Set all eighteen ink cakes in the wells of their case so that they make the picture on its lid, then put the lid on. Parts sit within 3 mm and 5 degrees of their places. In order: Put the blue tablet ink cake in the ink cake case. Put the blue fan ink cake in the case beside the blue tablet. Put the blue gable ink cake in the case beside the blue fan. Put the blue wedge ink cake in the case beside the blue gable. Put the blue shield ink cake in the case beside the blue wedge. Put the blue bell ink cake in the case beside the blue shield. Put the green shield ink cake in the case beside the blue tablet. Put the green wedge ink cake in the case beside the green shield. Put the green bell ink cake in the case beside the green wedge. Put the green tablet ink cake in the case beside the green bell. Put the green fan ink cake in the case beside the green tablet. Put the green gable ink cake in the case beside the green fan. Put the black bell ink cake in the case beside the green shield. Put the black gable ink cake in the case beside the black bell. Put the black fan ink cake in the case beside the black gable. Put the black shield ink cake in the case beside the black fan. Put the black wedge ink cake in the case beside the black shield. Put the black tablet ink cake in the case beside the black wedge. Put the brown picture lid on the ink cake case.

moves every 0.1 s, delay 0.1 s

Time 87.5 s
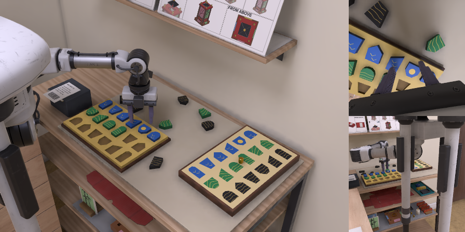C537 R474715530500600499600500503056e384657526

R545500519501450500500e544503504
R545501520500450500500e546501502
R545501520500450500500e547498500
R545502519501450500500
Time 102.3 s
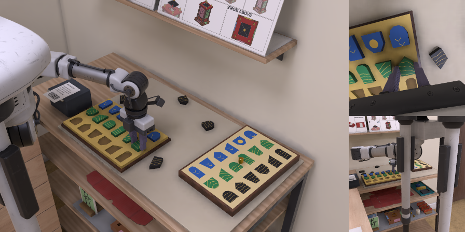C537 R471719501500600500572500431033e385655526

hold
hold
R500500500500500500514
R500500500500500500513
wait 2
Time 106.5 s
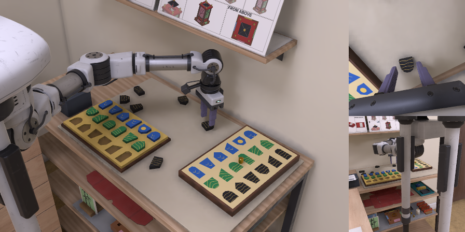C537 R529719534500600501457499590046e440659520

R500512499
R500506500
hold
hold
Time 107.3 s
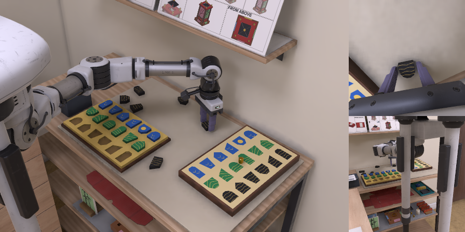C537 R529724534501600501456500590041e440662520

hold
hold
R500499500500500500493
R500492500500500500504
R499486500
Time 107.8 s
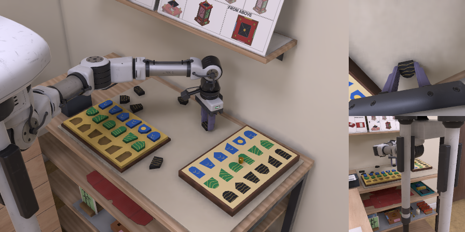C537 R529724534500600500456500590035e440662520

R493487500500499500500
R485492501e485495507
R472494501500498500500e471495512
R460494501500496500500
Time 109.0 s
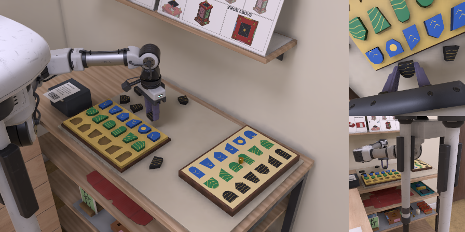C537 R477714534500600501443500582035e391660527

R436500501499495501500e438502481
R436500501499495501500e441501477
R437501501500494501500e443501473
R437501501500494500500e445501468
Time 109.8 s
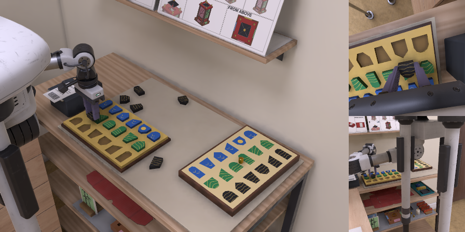C537 R426714535500600500431500572035e344660505

R465503501500497501500e477499475
R478504500
R490503500
hold
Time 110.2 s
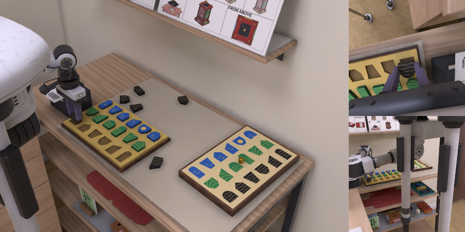C537 R413715534499600500428499570035e333660494

hold
hold
R500501501
R500504501500499500500
R500506501
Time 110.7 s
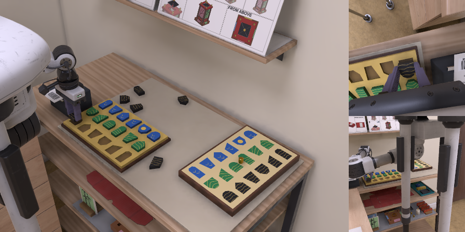C537 R412716535499600500428499570035e333661493

R500506500
R500505500
R500505500
R500506500
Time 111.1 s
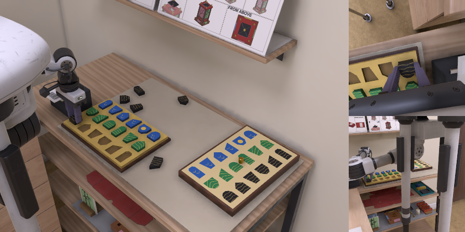C537 R412718535499600500428499569035e333662493

R500506500
R500505500
hold
hold
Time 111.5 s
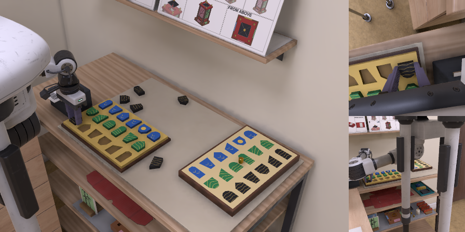C537 R412720535499600500428499569035e333663493

R500501500500500500514
R500501500500500500513
hold
R500500500
hold
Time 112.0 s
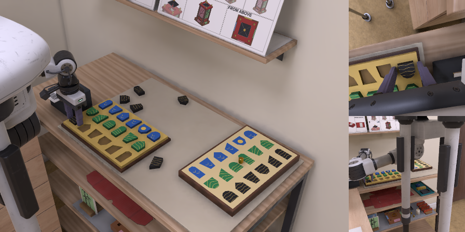C537 R412720535499600500428499569049e333663493

hold
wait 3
R500493500
R501487500
R506488502500498500500
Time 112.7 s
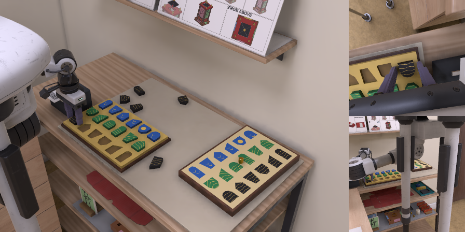C537 R412718535499600500428499569048e333663493

R513494505500496500500
R526498510500492500500
R538498515500487500500e530499532
R549499519500484500500e541498539
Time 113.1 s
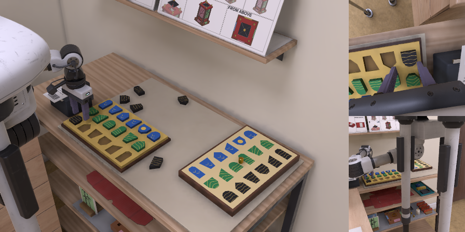C537 R420716538499600500422499563048e337662498

R555499522500482500500e547501539
R558499523500481500500e552502537
R558499523500480500500e554499533
R559500523500481499500
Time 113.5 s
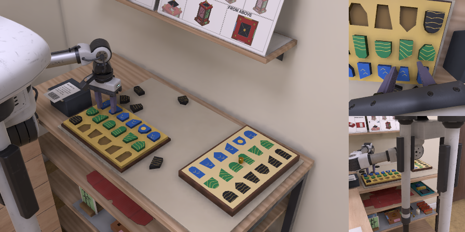C537 R442715547499600500409499541048e356662514

R559500523501481499500
R558500523501481500500
R558500523501480500500e560497516
R558502523501480500500e561495512
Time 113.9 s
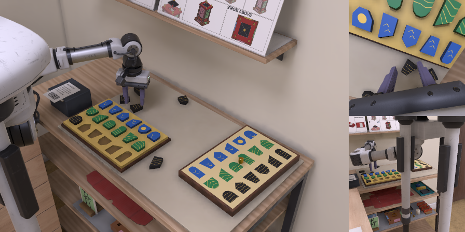C537 R466715557499600499401499515048e380662524

R558502524501481499500e563495508
R559503524501481499500e566496503
R558503524501481499500e566497497
R552504521501483500500e565495493
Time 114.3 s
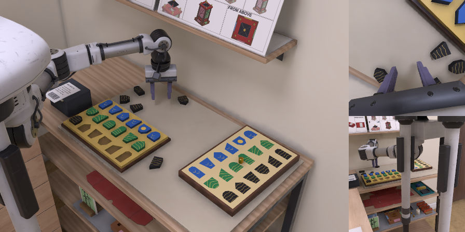C537 R490716566499600499401499487048e406660528

R545504519501485500500
R532503514501489499500
R520503509501493499500
R508502506
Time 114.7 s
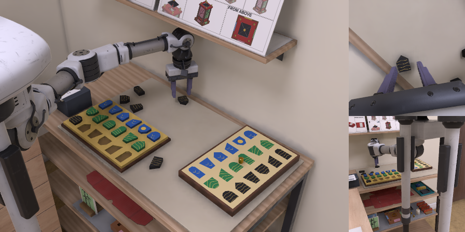C537 R507718573500600499405500468048e430658524

hold
R500500501
hold
R500501500
R500507500
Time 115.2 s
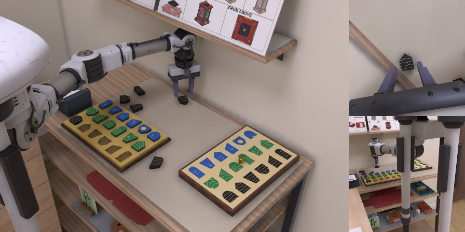C537 R508718574500600500406500467048e434658523

R500513500500499500500
R500515500
R500512500
R500507500
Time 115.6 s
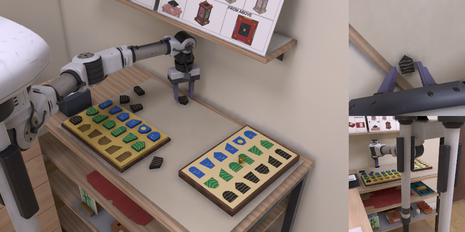C537 R508722574500600500406500466048e434661523

hold
hold
hold
R500500500501500500479
hold
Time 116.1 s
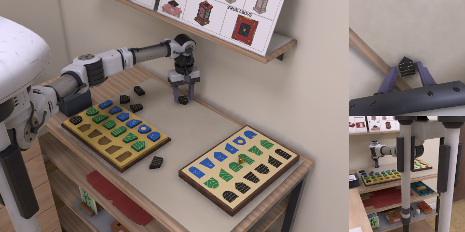C537 R508724574500600500406500466048e434661522

hold
hold
hold
hold
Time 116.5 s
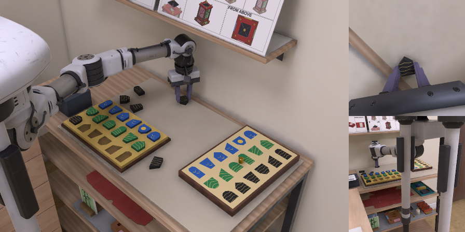C537 R508724574500600501406500466033e434662523

R500495500500500500493
R500488500500500500504
R498485499500503500500
R494490497499508501500
R487494494499518501500e482496506
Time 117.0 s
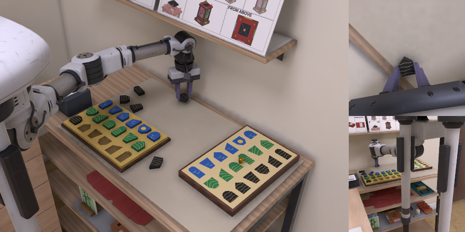C537 R508720573500600501405500467033e433660523

R479496489500529500500e467498510
R471495484500540500500e455501510
R465494481499548500500e452499509
R462494480499553500500
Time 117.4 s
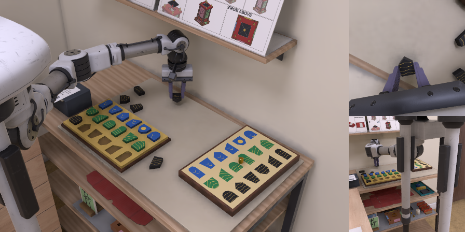C537 R500718569500600501400500505033e421659526

R461494479499554501500
R461495478499555501500e455498501
R461495479499555501500e456495499
R461494479500554500500e456494497
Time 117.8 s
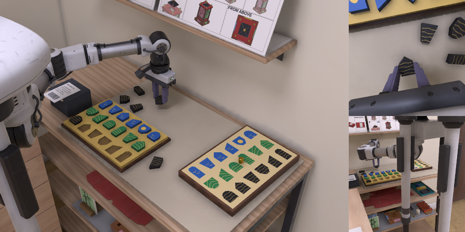C537 R485716561500600501431499572033e401659528

R461494479500554500500e456497494
R461496479499555501500e457496492
R461498479499555501500e459498490
R462500479499554501500e459498488
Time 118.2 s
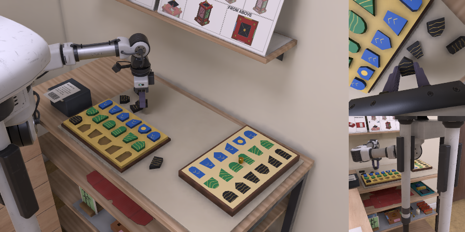C537 R469713552500600501501499600033e383657526

R462500479500554500500e459496486
R462500480500554500500
R461500480500554501500
R462501479499554501500e463496481
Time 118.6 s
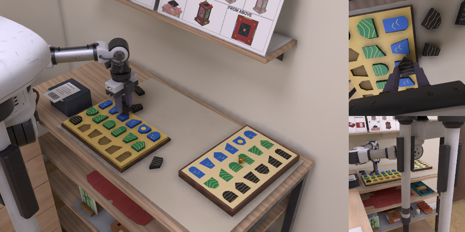C537 R453713543501600501571499571033e366656520

R462501479499555501500e463494479
R462501480499555500500e463496476
R462501479500554500500e463496473
R464501480500551500500e467495473
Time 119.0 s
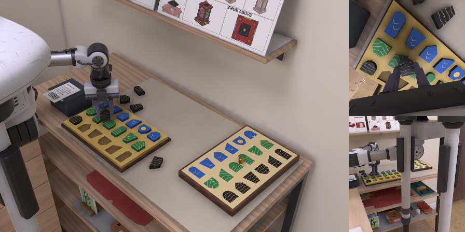C537 R437714534500600500600500501033e350654511

R467501482500546500500e472495474
R474502487499537500500
R483504491499525500500
R491504495500514501500
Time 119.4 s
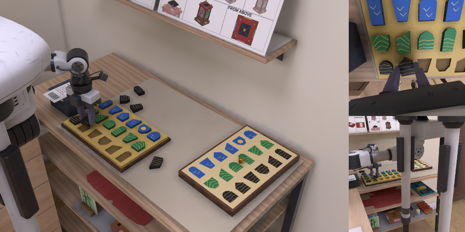C537 R424714527500600500580500440033e338653500

hold
R499501500
hold
R500500500
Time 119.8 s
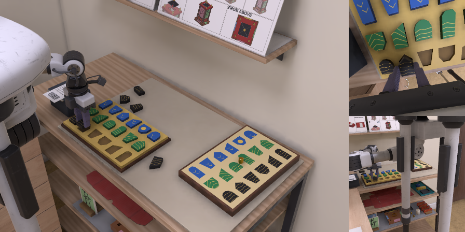C537 R422716526499600500572500431033e336653499

R500501500
R500503500
R500505501
R500505501
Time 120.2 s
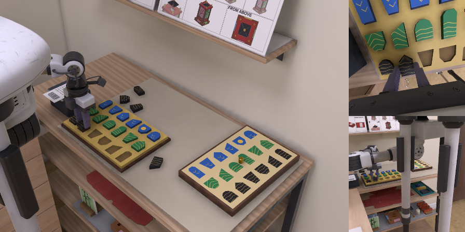C537 R422716526500600500572500431033e336653498

R500506500
R500506499
R500506500
R500505500
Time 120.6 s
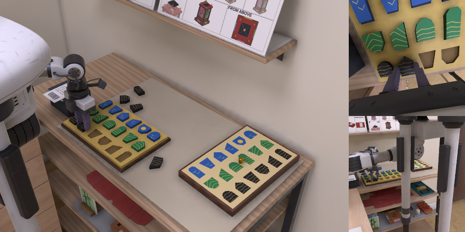C537 R422719526499600500572500431033e336655498

R500504500
hold
hold
R500501500500501500514
R500501500500501500512
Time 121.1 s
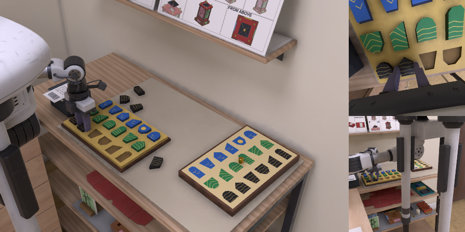C537 R422720526499600500572501431033e336655498

hold
hold
hold
hold
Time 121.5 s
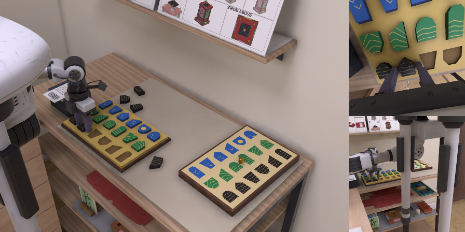C537 R422720526499600500572501430045e337656498

R500498500
R500492500
R500486500
R500489500
hold
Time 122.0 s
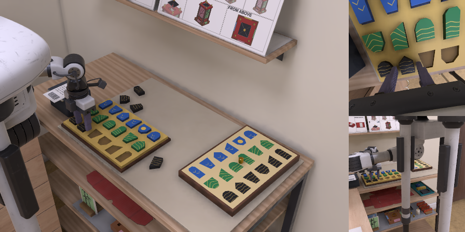C537 R422717526500600500572501430045e336654498

hold
hold
R505498504500495500508
R512497510500489500500
R524497519500481499500e523499522
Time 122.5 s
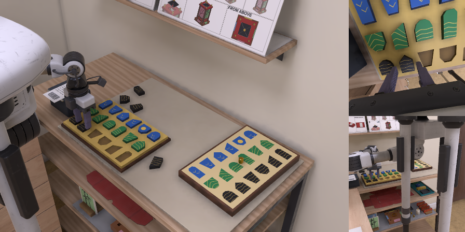C537 R422716526499600500573501432045e337654499

R534498528500472499500
R544499535500464500500
R550500539500459500500
R552501541500457500500e553502533
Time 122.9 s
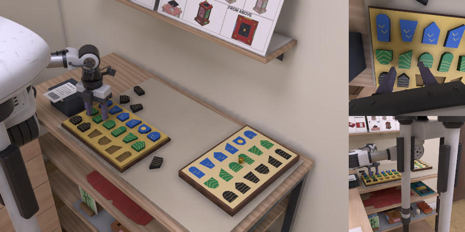C537 R435715537500600500593500463053e349654510

R551501541500457500500
R547501538501461500500
R541502533501466500500
R530506524501476499500
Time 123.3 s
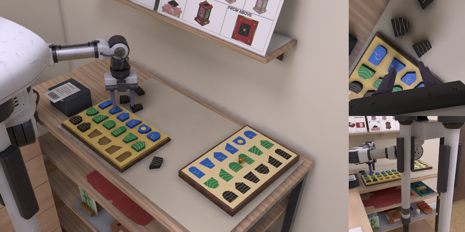C537 R456715553500600499598500521053e371656522

R519508515501485499500
R508507507501493500500
hold
hold
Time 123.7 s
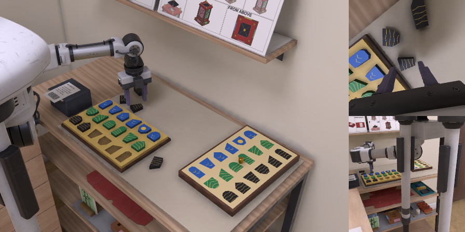C537 R465718561500600500589500545053e382658525

hold
hold
R500507501e498500499
R500514501e499503499
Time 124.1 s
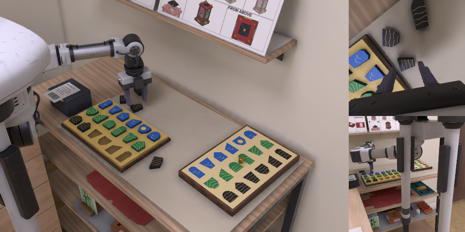C537 R464718561500600501589500545053e382658525

R500515500
R500512500
R500506500
hold
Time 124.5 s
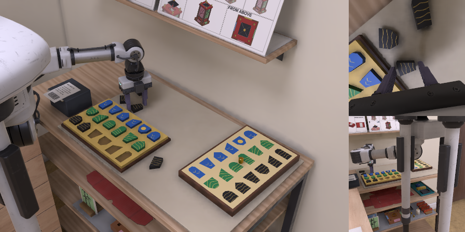C537 R464723561500600500589500545053e382660525

R500500500
hold
R500500500499500499482
hold
R500500500500500500500
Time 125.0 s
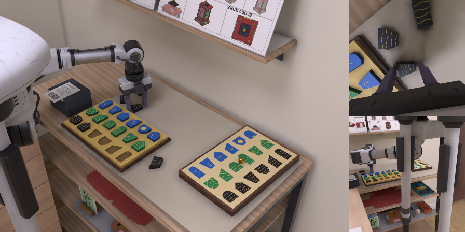C537 R464724561500600500589500545053e382660525

hold
hold
hold
R500498500500500500493
R500487500500500500504
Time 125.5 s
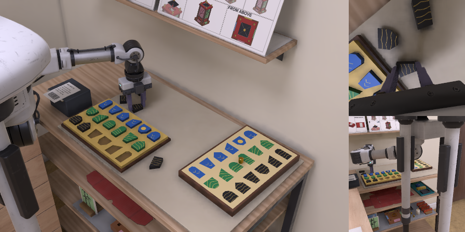C537 R464724561500600500589500545041e382660525

R499475500500499500500
R498478498500494500500
R496487495500488500500
R492493489500476500500e490495498
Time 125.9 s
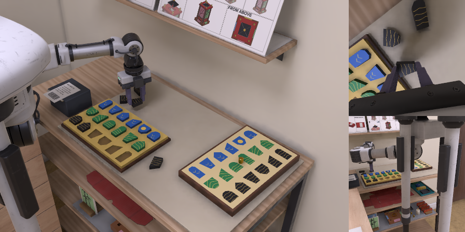C537 R464717561501600500588499548041e381657525

R489493485500465500500e485497496
R485494481499455500500e481500494
R483497478499450500500e480502493
R482499477499447500500
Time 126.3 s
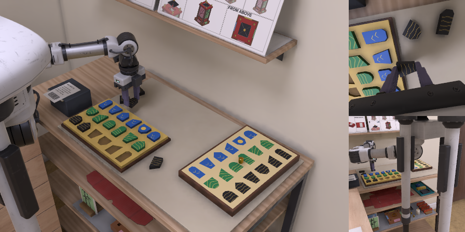C537 R460714555501600501557499582041e375657524

R482500476499446501500
R482499477499445501500e481508491
R482500477499446500500e480505490
R482500476500446500500e480507489
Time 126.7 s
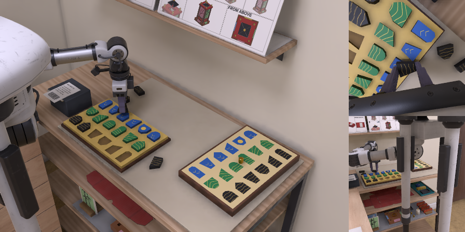C537 R453714545500600501485499599041e366659520

R483500476499446500500e482508489
R483500477499445500500e483507489
R482501477499445501500
R482501477500446501500
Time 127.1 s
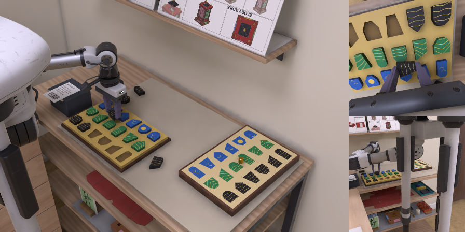C537 R446714535500600500420500560041e358662515

R483500477500446500500
R482501477500446500500e482510485
R483501477499447500500e480493487
R484501479499451500500e481488488
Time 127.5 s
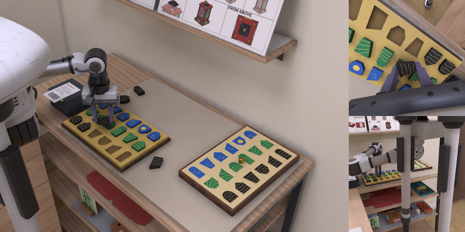C537 R438714526500600501401500488041e351667509

R486501482500457500500e484496488
R490503487500469500500e490505490
R494504492499481500500e493506493
R497503496499491500500
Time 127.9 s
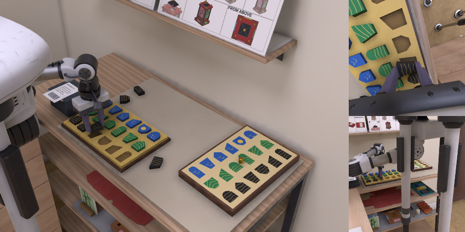C537 R433715518500600501425500434041e344665504

hold
R500500500
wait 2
R500503500
R501505500
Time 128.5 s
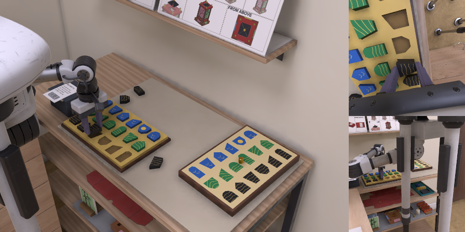C537 R432715517500600500431499428041e344666504

R501506501
R500505500
R500505500
R500506500
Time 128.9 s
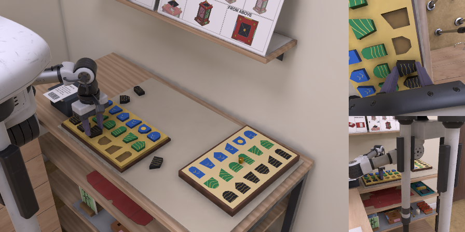C537 R432718517500600500431499428041e344667503

R500506500
R500505500
R500503500
hold
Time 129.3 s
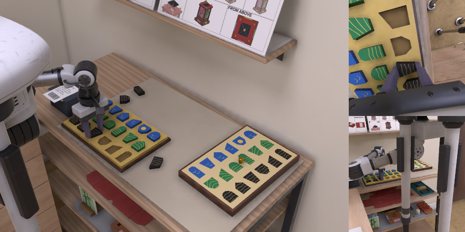C537 R432720517500600500431499428041e344668503

hold
R500501500500500500514
R500501500500500500511
hold
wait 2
